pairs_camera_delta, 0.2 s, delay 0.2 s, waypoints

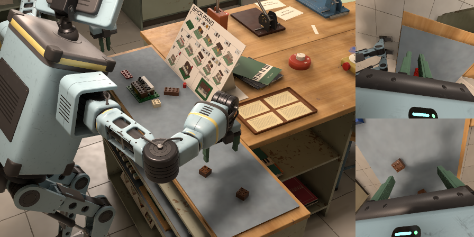R 146 116 1600, 0 78 63, 88 -30 36, 105. L -328 -318 2136, 0 78 63, 87 -31 38, 18. Base. Camera 1993, 0 -78 -63

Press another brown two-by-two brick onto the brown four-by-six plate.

R: position x=+51 y=+65 z=-61 rotation rx=-0.4 ry=-12.7 rz=-10.6 | L: position x=+0 y=+0 z=+0 rotation rx=-0.2 ry=+0.0 rz=+0.0 | base forward=+0 left=+0 turn_left=+0.0
